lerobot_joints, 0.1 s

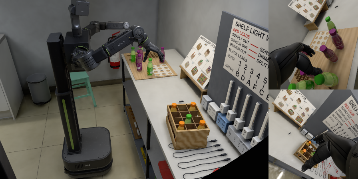R joints 154 71 -128 89 99 -78 14, 499 -439 1253, 0 0 -100, 100 -1 0, 81, tips 13 -10 103, 18 89 104, 3 90 105, -11 90 102, -24 88 86. L joints 87 76 -89 79 108 -56 -33, 544 457 1007, -1 0 -100, -87 50 1, 50, tips 12 -8 105, 20 -70 106, 5 -71 105, -8 -34 55, -18 -32 50. Torso joints 743. Base. Camera 202 -1631 1806, 13 84 -52, 99 -16 -1
{"right_j1.pos": 153.7, "right_j2.pos": 71.3, "right_j3.pos": -127.7, "right_j4.pos": 88.6, "right_j5.pos": 98.6, "right_j6.pos": -78.2, "right_j7.pos": 14.0, "right_grip.pos": 100, "right_thumb_x.pos": 12.6, "right_thumb_y.pos": -10.4, "right_thumb_z.pos": 103.3, "right_index_x.pos": 17.7, "right_index_y.pos": 89.0, "right_index_z.pos": 104.3, "right_middle_x.pos": 3.3, "right_middle_y.pos": 89.6, "right_middle_z.pos": 105.3, "right_ring_x.pos": -10.5, "right_ring_y.pos": 89.9, "right_ring_z.pos": 102.2, "right_little_x.pos": -23.6, "right_little_y.pos": 87.9, "right_little_z.pos": 85.8, "left_j1.pos": 86.9, "left_j2.pos": 75.8, "left_j3.pos": -89.1, "left_j4.pos": 79.1, "left_j5.pos": 108.3, "left_j6.pos": -55.5, "left_j7.pos": -32.7, "left_grip.pos": 62, "left_thumb_x.pos": 12.5, "left_thumb_y.pos": -8.1, "left_thumb_z.pos": 104.9, "left_index_x.pos": 19.8, "left_index_y.pos": -70.4, "left_index_z.pos": 105.6, "left_middle_x.pos": 5.2, "left_middle_y.pos": -70.5, "left_middle_z.pos": 105.5, "left_ring_x.pos": -8.0, "left_ring_y.pos": -33.9, "left_ring_z.pos": 55.2, "left_little_x.pos": -17.6, "left_little_y.pos": -32.4, "left_little_z.pos": 49.7, "t1.pos": 742.9, "forward.pos": 0.0, "left.pos": 0.0, "turn_left.pos": 0.0}

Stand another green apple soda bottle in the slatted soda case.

{"right_j1.pos": 153.6, "right_j2.pos": 71.4, "right_j3.pos": -127.7, "right_j4.pos": 88.5, "right_j5.pos": 98.6, "right_j6.pos": -78.1, "right_j7.pos": 13.9, "right_grip.pos": 100, "right_thumb_x.pos": 12.5, "right_thumb_y.pos": -10.3, "right_thumb_z.pos": 103.3, "right_index_x.pos": 17.8, "right_index_y.pos": 89.0, "right_index_z.pos": 104.3, "right_middle_x.pos": 3.3, "right_middle_y.pos": 89.6, "right_middle_z.pos": 105.3, "right_ring_x.pos": -10.6, "right_ring_y.pos": 89.9, "right_ring_z.pos": 102.2, "right_little_x.pos": -23.7, "right_little_y.pos": 87.8, "right_little_z.pos": 85.8, "left_j1.pos": 87.0, "left_j2.pos": 75.7, "left_j3.pos": -89.1, "left_j4.pos": 79.1, "left_j5.pos": 108.1, "left_j6.pos": -55.6, "left_j7.pos": -32.5, "left_grip.pos": 62, "left_thumb_x.pos": 12.3, "left_thumb_y.pos": -8.2, "left_thumb_z.pos": 104.9, "left_index_x.pos": 19.8, "left_index_y.pos": -71.0, "left_index_z.pos": 105.6, "left_middle_x.pos": 5.7, "left_middle_y.pos": -69.8, "left_middle_z.pos": 105.4, "left_ring_x.pos": -8.0, "left_ring_y.pos": -34.0, "left_ring_z.pos": 54.8, "left_little_x.pos": -17.3, "left_little_y.pos": -32.4, "left_little_z.pos": 49.7, "t1.pos": 742.9, "forward.pos": -12.1, "left.pos": 11.6, "turn_left.pos": 3.2}
